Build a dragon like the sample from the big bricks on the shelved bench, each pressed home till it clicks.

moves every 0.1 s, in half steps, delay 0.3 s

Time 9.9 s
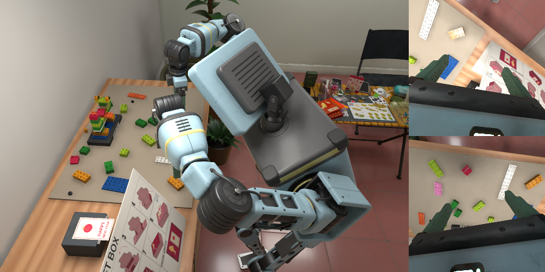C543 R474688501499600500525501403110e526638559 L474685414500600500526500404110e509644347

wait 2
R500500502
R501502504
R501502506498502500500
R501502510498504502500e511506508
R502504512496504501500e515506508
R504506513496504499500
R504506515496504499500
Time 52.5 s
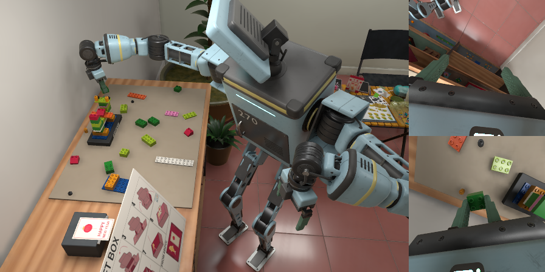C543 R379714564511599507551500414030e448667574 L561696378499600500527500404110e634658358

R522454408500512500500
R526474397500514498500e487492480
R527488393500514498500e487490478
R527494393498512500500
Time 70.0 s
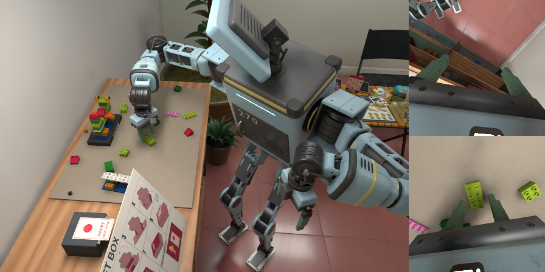C543 R437733497499600500433500426047e447668573 L561696378499600500527500404110e635658359

R503516504500504500500
R503522504
R502524502
R500522500
R500516498
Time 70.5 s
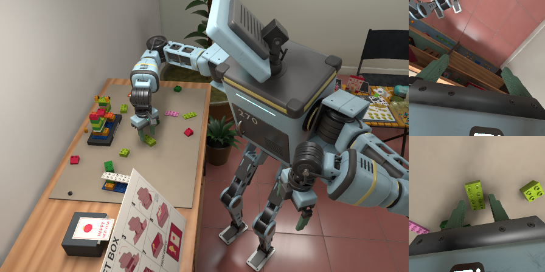C543 R437735498499600500431500427047e448669573 L561696378499600500527500404110e635658359

R500510500
R500506500
hold
hold
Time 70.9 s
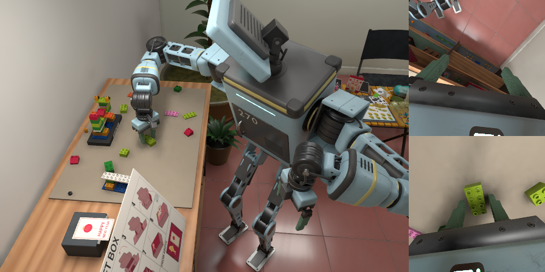C543 R437739498499600500431500427047e447670573 L561696378499600500527500404110e635658359

R500500500500500500473
hold
hold
hold
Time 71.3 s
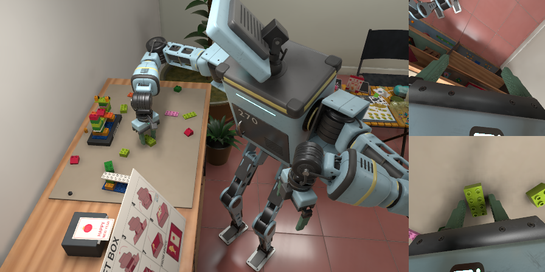C543 R437740498499600500431500427047e447670572 L561696378499600500527500404110e635658359

R500498500
R499482494
R496464483
R490460456500492500500e477498463
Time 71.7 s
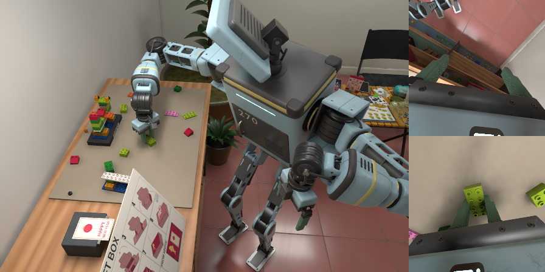C543 R437740498499600500431500427030e447670572 L561696378499600500527500404110e635658359

R480464427502484500500
R476470410502478500500
R476476406500478500500
R478478406498478500500
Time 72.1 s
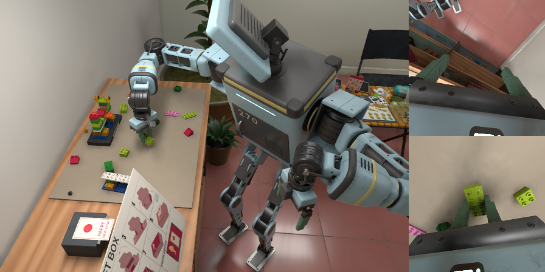C543 R436733491499600500434500425030e445669569 L562696378499600500527500404110e635658358

R478480408500478500500
R476480406500478500500e479498404
R476480406500478500500e484492407
R476478406498478502500
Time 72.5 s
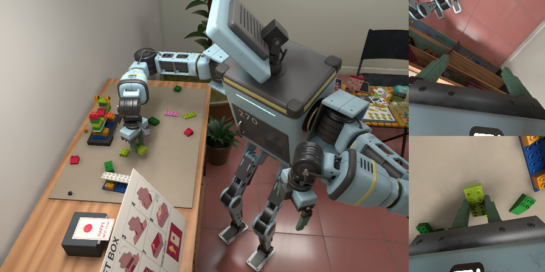C543 R431728471500600501448500415030e437672550 L561696378499600500527500404110e634658358

R476478408498478502500
R478482412500478502500
R482488423500480500500
R487502446500482500500
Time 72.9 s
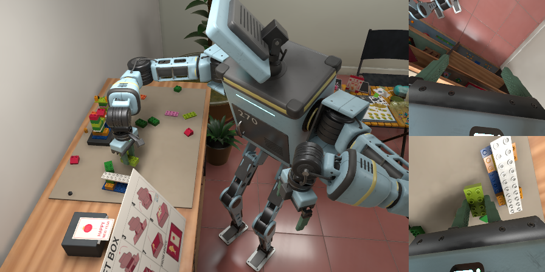C543 R426723451500600500462500407030e434671529 L561696378499600500527500404110e634658358

R492514469498486502500
R496514487498492502500
hold
hold
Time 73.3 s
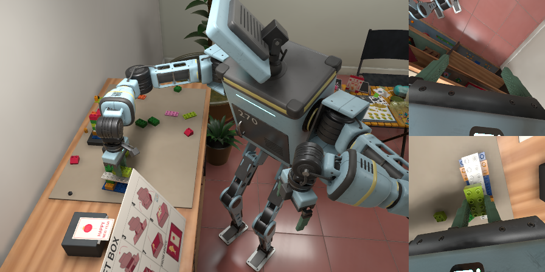C543 R422722437500600501476501403030e435670513 L561696377499600500527500404110e634658358

R500500500
hold
R500506500
R500510500
R500512500
R500512500
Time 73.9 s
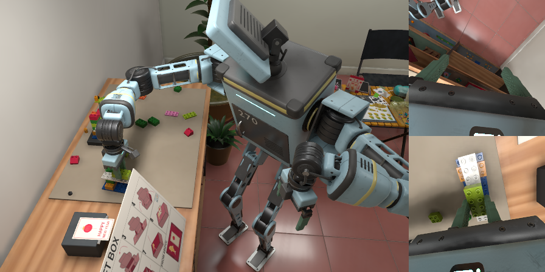C543 R422723436499600500478500402030e435671511 L561696378499600500527500404110e634658358

R500510500
R500508500
R500510500
R500516500
